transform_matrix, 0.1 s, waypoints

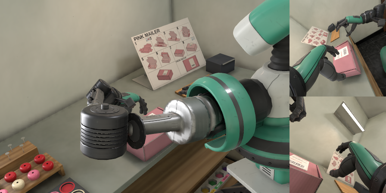R 417 66 150, 90 23 -38, 37 9 93, 72, tips 15 3 124, 24 90 126, 7 90 125, -10 40 66, -22 39 59. L 370 302 186, 8 -15 -99, -48 86 -17, 72, tips 15 -3 124, 24 -91 125, 6 -90 125, -10 -40 66, -21 -39 60. Base. Camera -503 613 808, 80 -33 -50, -42 -90 -9
right matrix: -0.241 0.369 0.898 0.417 0.970 0.085 0.226 0.066 0.007 0.926 -0.379 0.150; gripper: 0.072; thumb: 0.015 0.003 0.124; index: 0.024 0.090 0.126; middle: 0.007 0.090 0.125; ring: -0.010 0.040 0.066; little: -0.022 0.039 0.059
left matrix: -0.874 -0.479 0.080 0.370 -0.486 0.862 -0.145 0.302 0.001 -0.166 -0.986 0.186; gripper: 0.072; thumb: 0.015 -0.003 0.124; index: 0.024 -0.091 0.125; middle: 0.006 -0.090 0.125; ring: -0.010 -0.040 0.066; little: -0.021 -0.039 0.060
base: 0.000 0.000 0.000

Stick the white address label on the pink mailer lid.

right matrix: -0.235 0.368 0.899 0.417 0.972 0.085 0.220 0.067 0.005 0.926 -0.378 0.150; gripper: 0.071; middle: 0.007 0.091 0.125; little: -0.021 0.039 0.059
left matrix: -0.860 -0.501 0.098 0.361 -0.511 0.840 -0.183 0.325 0.010 -0.208 -0.978 0.199; middle: 0.007 -0.090 0.125
